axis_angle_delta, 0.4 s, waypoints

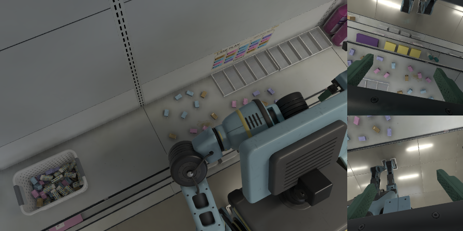R 297 -314 1288, 0 0 -100, 0 -100 0, 110. L 294 -55 1238, 0 0 -100, 0 100 0, 110. Base. Camera 219 349 2136, 29 -17 -94, -49 -87 1

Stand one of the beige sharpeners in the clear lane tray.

right position: 0.0 0.0 0.0
left position: 0.0 0.0 0.0
base: 0.7 -5.9 -1.4
